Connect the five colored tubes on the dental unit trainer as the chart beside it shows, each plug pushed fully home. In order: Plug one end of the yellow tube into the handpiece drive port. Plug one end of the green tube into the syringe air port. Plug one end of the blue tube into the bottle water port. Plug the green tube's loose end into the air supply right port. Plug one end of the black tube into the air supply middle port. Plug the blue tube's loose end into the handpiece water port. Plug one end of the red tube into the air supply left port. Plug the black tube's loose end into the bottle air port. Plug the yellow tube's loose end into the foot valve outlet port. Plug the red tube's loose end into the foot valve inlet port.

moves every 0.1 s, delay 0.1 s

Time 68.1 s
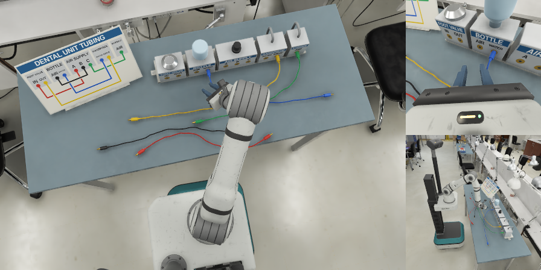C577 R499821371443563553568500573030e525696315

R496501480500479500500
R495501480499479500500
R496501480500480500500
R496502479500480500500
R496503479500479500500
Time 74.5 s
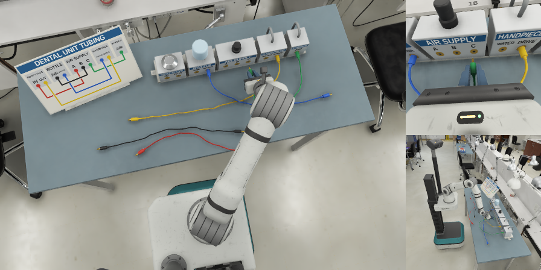C577 R548828395483564575598500522014e540706317

hold
hold
R500499500
hold
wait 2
R499500504501500500500
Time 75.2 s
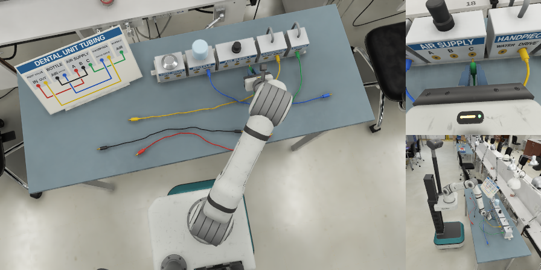C577 R547828396483564575598500522014e540707318

R497501509502501500500
R497501511
R497501509501500500500
R498499509
R498499510
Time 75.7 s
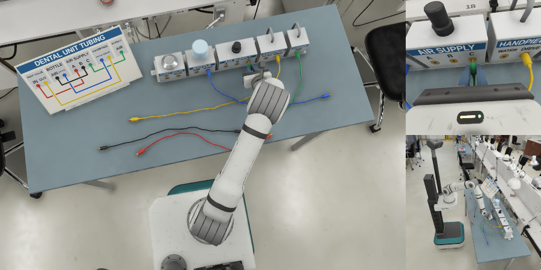C577 R546829401484562576598500521014e539709320

R497499512501500500500
R497499515502500500500
R497498516503500500500
R496498518
R497498515
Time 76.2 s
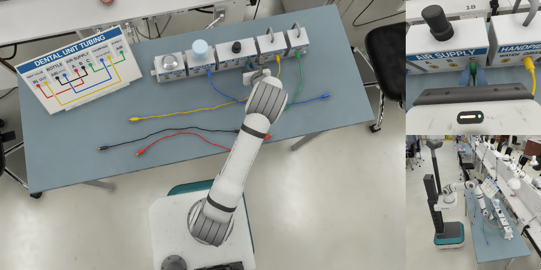C577 R546829403484563576598499521014e538710321

R497498514504500501500
hold
hold
R498499508502500500500
R499499503501500500500
R500499500
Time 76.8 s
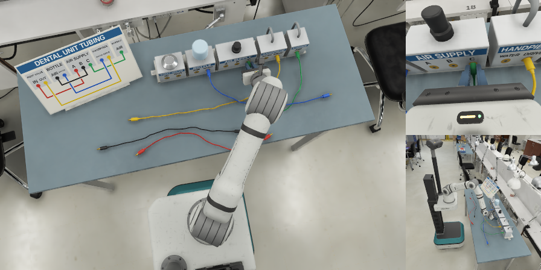C577 R546829403484563576598499521014e538710321

R500499499501500500510
R501499498501500500507
hold
hold
hold
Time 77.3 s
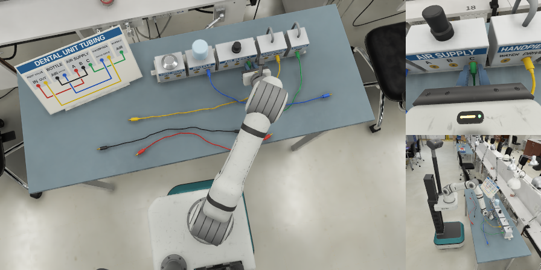C577 R546828403484562577598499521021e538709320

hold
R500494496500500500509
R501487490
R501482479500504500500
R499484469500510500500
R497489469500515500500
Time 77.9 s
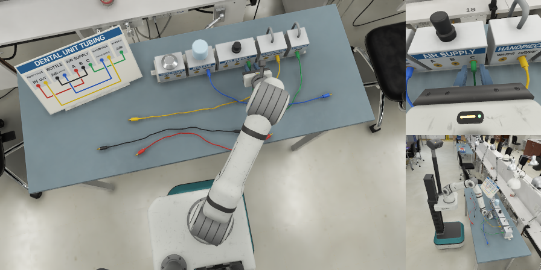C577 R546823397487562577599499517030e537702316

R497494474499518500500
R498497478499520500500
R497498478500520500500
R497499477500520500500
R498500477500520500500
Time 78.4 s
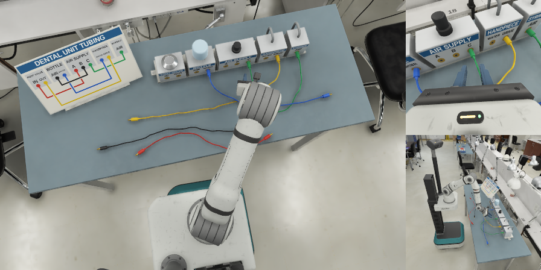C577 R544821384512562577599500485030e528695314

R497500478500520500500
R497500477500520500500
R496500477499521499500
R496501477499521499500
R495501477500520500500
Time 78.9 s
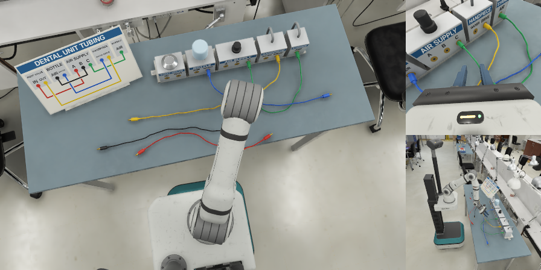C577 R543821372538563568587500451030e515693316

R496501476500520500500
R496501476500520500500
R494501476500520500500
R494502476500521500500
R495502476500521500500
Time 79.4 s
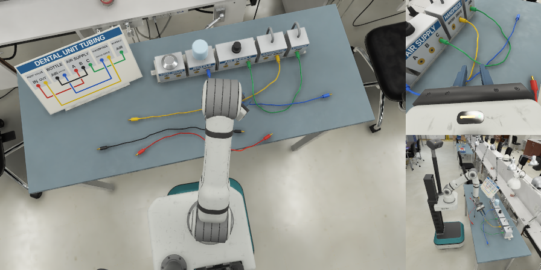C577 R540822360559563551565501424030e503694317

R494502476500520500500
R494502475500520500500
R493503474499520500500
R493504475499520500500
R493504475500520500500
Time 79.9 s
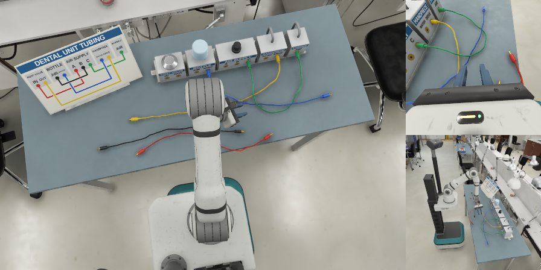C577 R537823347573563527534500406030e494695318

R493504475500520500500
R492505473500519500500
R490507472500517500500
R491507475500512500500
R493507481499507500500
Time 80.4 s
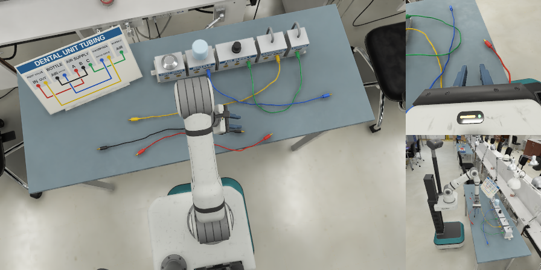C577 R532826334577563503503501400030e488698319

R497504490
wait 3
R500500500
hold
hold
R501507500
R502515500501501500500
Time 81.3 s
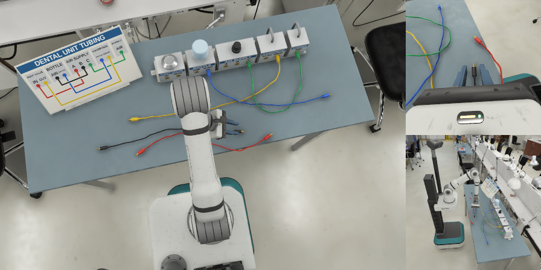C577 R531828331577563499499500400030e487700320

R502521500
R503520500500501500492
R502517500
R502512500
R501507500
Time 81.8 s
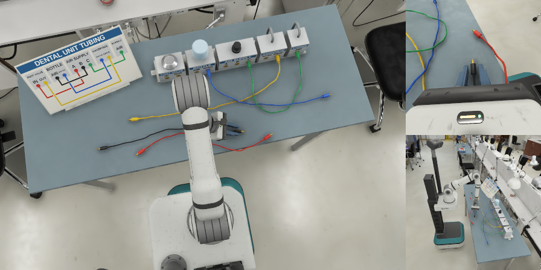C577 R532837331577563498497500400022e487708326

hold
hold
R499499500500500500478
hold
hold
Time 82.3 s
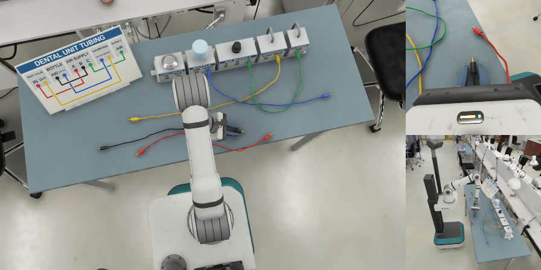C577 R532838331577563498498500400015e487709326

hold
hold
hold
R501492501
R501484502500498500500
R502476508500493500500
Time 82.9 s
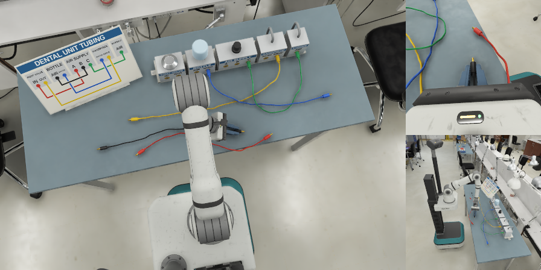C577 R532836331577563498498500400013e488706325

R503474515500488500500
R504477520500484500500
R504483521500481500500
R504488521500480500500
R504491522500480500500
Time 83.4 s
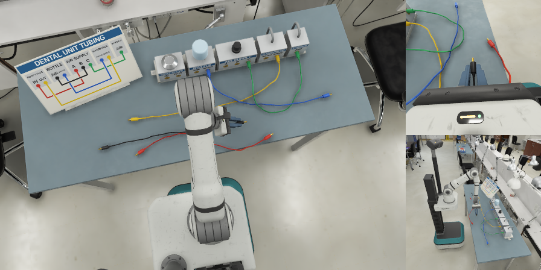C577 R534826339575563518523500403013e491696318

R503493523501480500500
R503494523501480500500
R503495523500480500500
R503496523500480500500
R502496523500480500500
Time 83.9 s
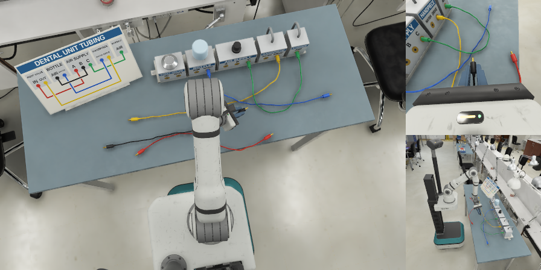C577 R536822351565563543555500417013e499693317

R502497523500480500500
R502498524500480500500
R502499523500479500500
R501499523501479501500
R501500522501480501500
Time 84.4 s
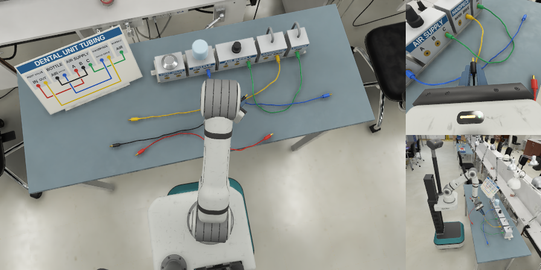C577 R537821363546563563581500441013e510692316

R500501522500480500500
R500502522500480500500
R500501522500480500500
R500502521500480501500
R499503521500479500500
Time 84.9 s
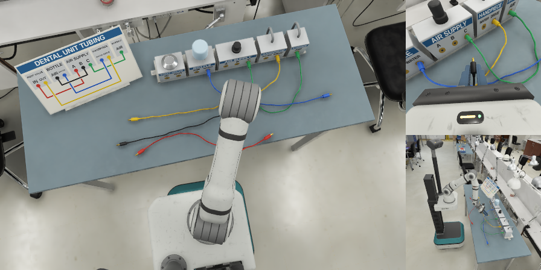C577 R537822374521563575596500473013e522694315

R499504521500479500500
R498505520500480500500
R498506520500480501500
R497508523500481501500
R497510525500483501500
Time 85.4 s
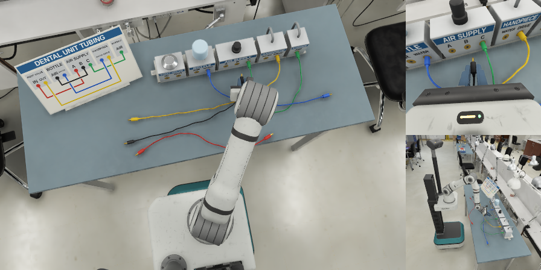C577 R537824385494563577600500508013e532700316

R496510522500489500500
R496508517501494500500
R497504510
hold
hold
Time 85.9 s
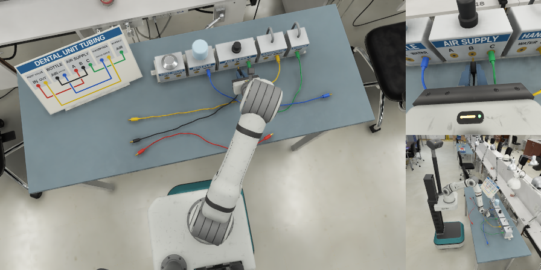C577 R535828394483563576598500522013e533705319

hold
hold
R499499503
R498499506
R497500508
R497500508
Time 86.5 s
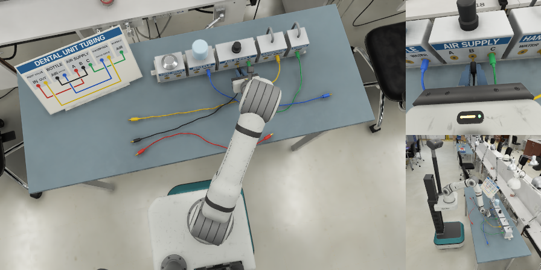C577 R534828396483562576598500522013e532705320

R498500509
R498499510
R498499512
R497499515502499500500
R497499515503499500500
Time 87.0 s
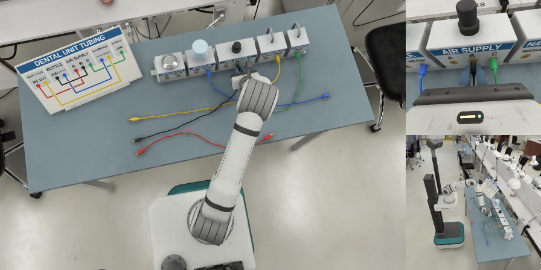C577 R534828399483563575598500522013e531706321

R496498518
R496498517504500501500
hold
hold
R498499507501499500500
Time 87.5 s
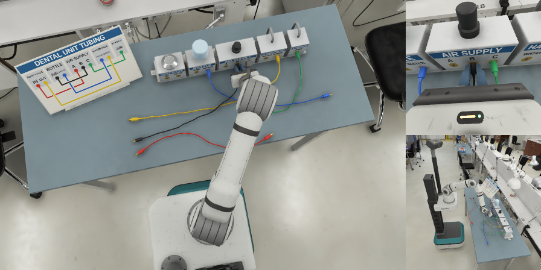C577 R534828400483563576598500522013e531707322

R499499502
R500499499501499500500
R500499498501500500510
R500499498500500500508
hold
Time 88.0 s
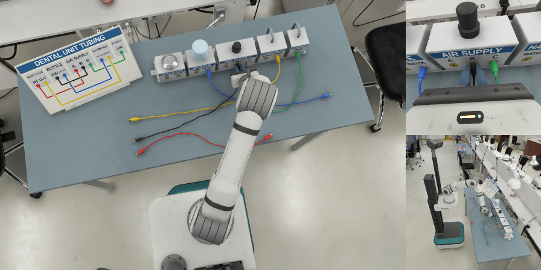C577 R533828400483563576598500522018e531707321

R501499498
hold
hold
hold
R501494497500500500509
R504488492
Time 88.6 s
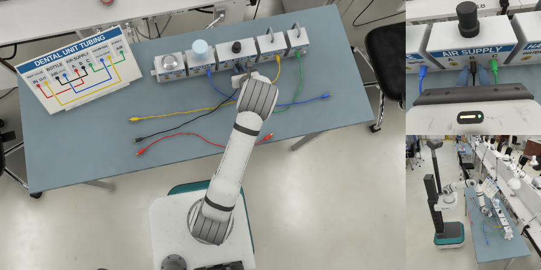C577 R534828399483563576598500522021e531706321

R516483485500502500500
R528484479500506500500
R537488481501511500500
R539494485500516499500
R539498489500518499500
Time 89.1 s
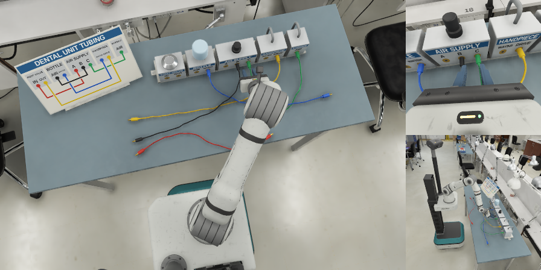C577 R548821391494562578600500508030e536699314

R538498490500519500500
R537499490501519500500
R537499490501519499500
R536500491500519499500
R537500491500520500500
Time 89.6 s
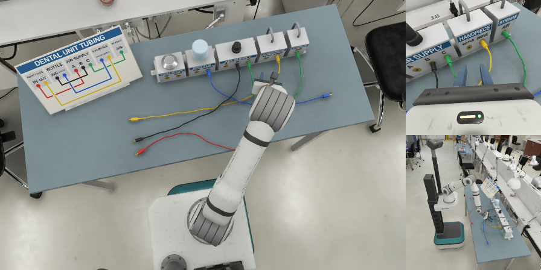C577 R567821386520562576597500475030e539698312

R537501491500520500500
R537501491500519499500
R537501491500519499500
R536502490500519499500
R536502490500519499500
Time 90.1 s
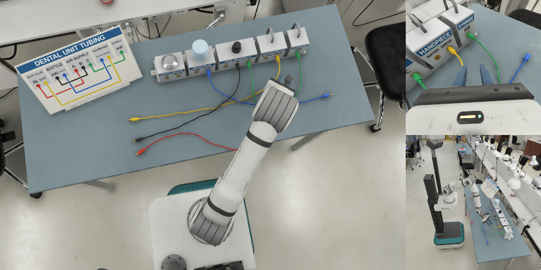C577 R585821381544561566583500444030e542700312

R536502490500519499500
R536502490501520499500
R536503489501520500500
R536503489500519500500
R536502489500519499500
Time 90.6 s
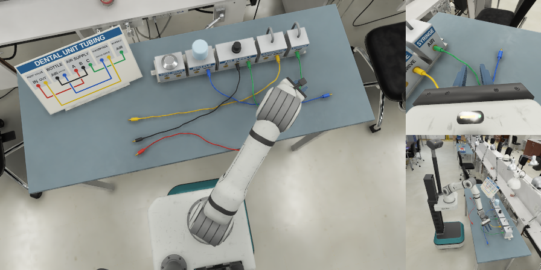C577 R604823376564561548560500420030e545704313

R535504489500519499500
R535505489500519499500
R537506489500517499500
R537507489500514500500
R530507491500509500500
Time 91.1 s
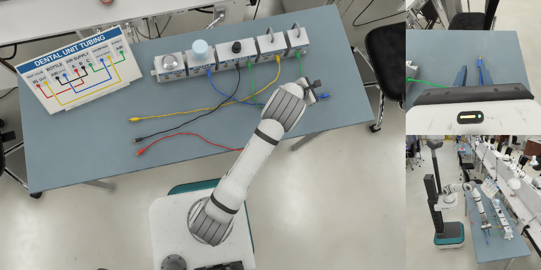C577 R622825371576560526533500406030e551712315

R521505494
R510503497
R503501500500501500500
R500500500
hold
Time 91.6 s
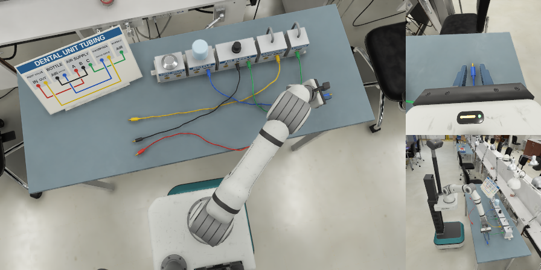C577 R628827370577560523529500404030e554715315

hold
R502507502
R503514504
R504520503
R504520502500500500492
R503517501
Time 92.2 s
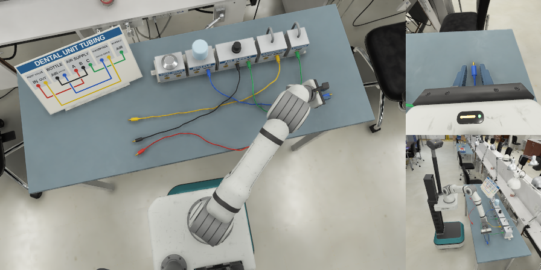C577 R629833371577560523529500404030e556721317

R502512501
R501506500
hold
hold
R499500500500500500478
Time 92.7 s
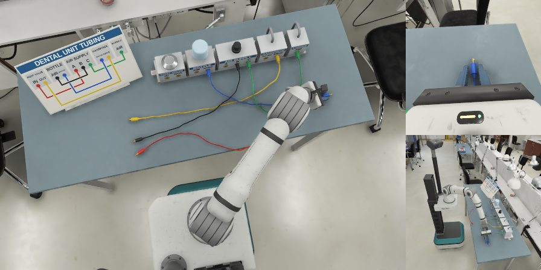C577 R630837371577560523529500404022e556724318

hold
hold
hold
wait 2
R500493500
R498484501500499500500
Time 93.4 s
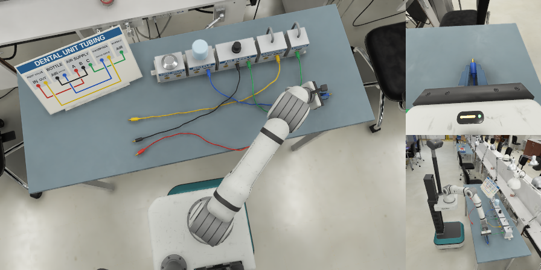C577 R630837371577560523529500404014e556724317

R490475504500494500500
R482471507500489500500
R477475509500484500500
R476482511501481500500
R475489511501480500500
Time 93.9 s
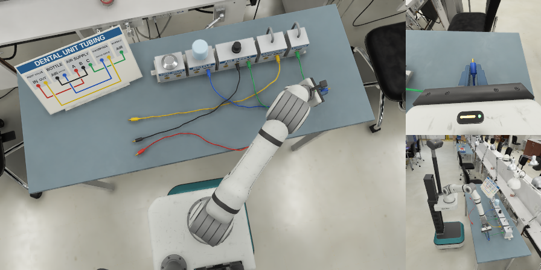C577 R622826374572560536545500411014e552711313

R474491511500480500500
R472493511500480501500
R472494511500480501500
R472496511500480500500
R472496511500480500500
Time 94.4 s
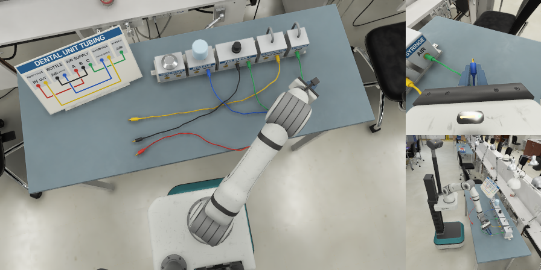C577 R609822379555560558573500431014e551705310

R471498511500479500500
R471498510500479501500
R470499510500479501500
R470499511501480500500
R470501511501480500500
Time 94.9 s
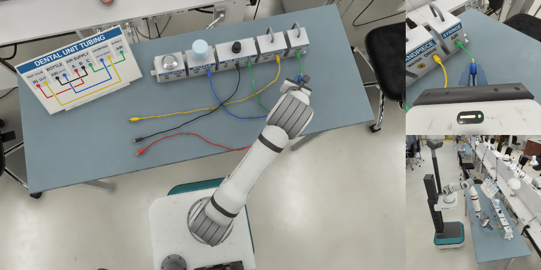C577 R594821385531560574592500461014e551703308

R470502511500480501500
R471503510500479501500
R471503511500479500500
R472505511500480500500
R472507512500480500500
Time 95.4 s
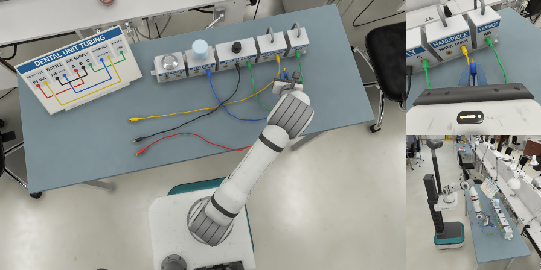C577 R579822390504560580600500496014e552705310

R472510515500481500500
R474512518500484500500
R481511519500490500500
R489508516500495500500
R496504509
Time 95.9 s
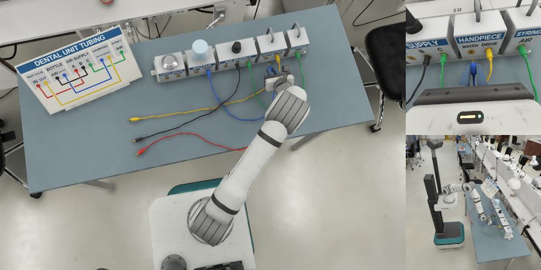C577 R567827399483560578598499521014e551713315

R499501503
hold
hold
R500500500
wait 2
R500500504
R499499509
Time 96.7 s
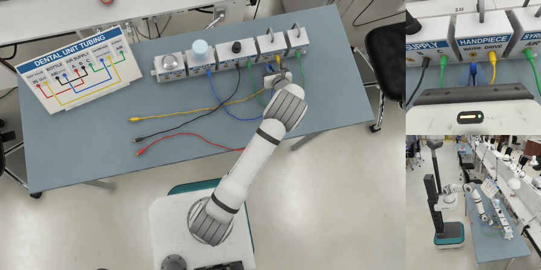C577 R567828401483560578598499522014e551713316

R498499511501500500500
R498499510
R498500509
R498500510
R497499512
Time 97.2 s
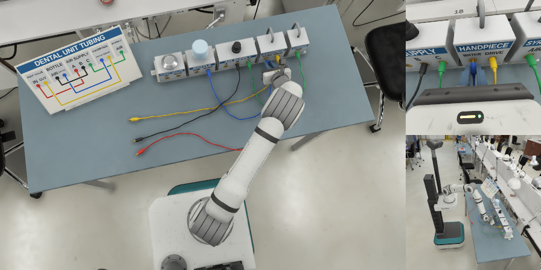C577 R566828405483560578598499522014e550715318

R497499514502500501500
R497499515
R496499518503500501500
hold
R497499514
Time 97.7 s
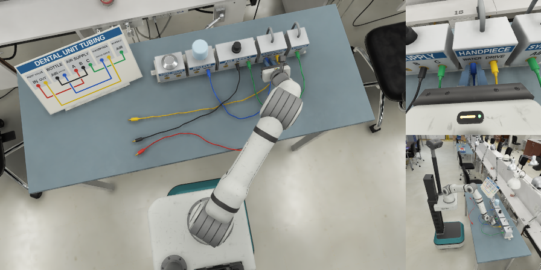C577 R565828407483560578598500522014e549716319

hold
hold
R498499508502500500500
R500499503501500500500
R500499500
R501499499501500500510
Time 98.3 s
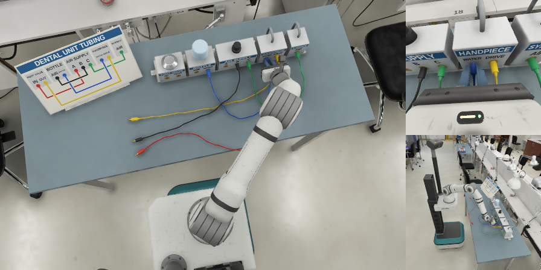C577 R565828407483560578598500522014e549716318

R501499498501500500507
hold
R500500499
hold
hold
R501494495500500500509
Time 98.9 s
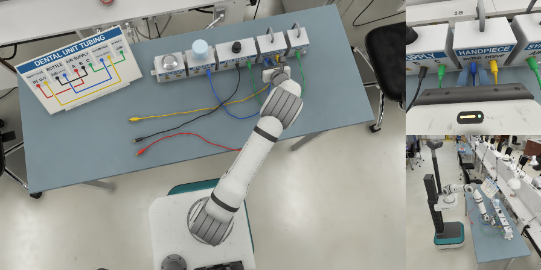C577 R566828407483559579598500522021e549716318

R502488489500501500500
R502483476500504500500
R502483465500508500500
R501488462499514500500
R501493465499518500500
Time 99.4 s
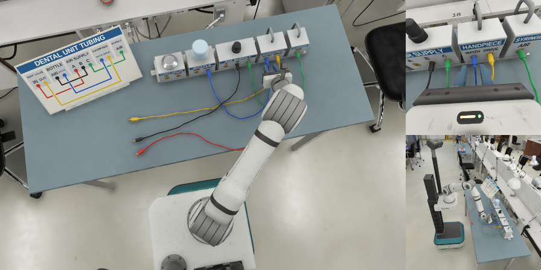C577 R567821394491560580599500510030e548704312

R500498468499520500500
R501499469499520500500
R500500469499520500500
R500500468499521500500
R500500468499521500500
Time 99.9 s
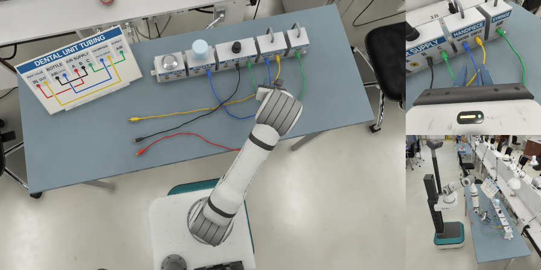C577 R566821378519561577597501475030e541697309

R500501467499521500500
R500501467499520500500
R499502467499520500500
R499502467499521500500
R499502467499521500500
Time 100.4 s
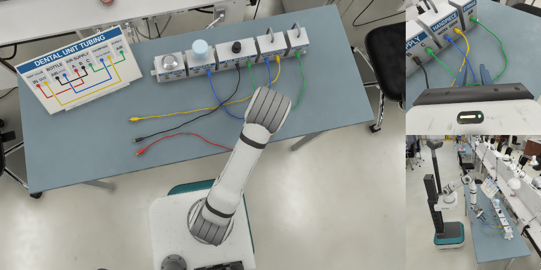C577 R566821361545562565582501443030e534694311

R498502467500521500500
R498503467500520500500
R498503467499520500500
R498503466499520500500
R497504466499521500500
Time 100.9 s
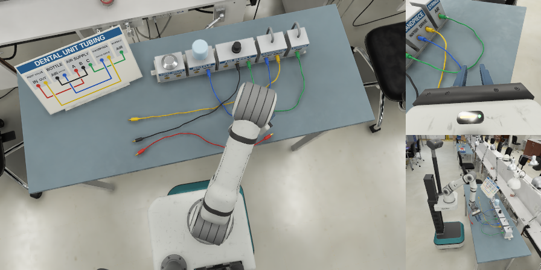C577 R565823344564563544557501418030e526694314

R496505465500521500500
R496507464500519500500
R495508463499516500500
R496508469499511500500
R497507477500506500500
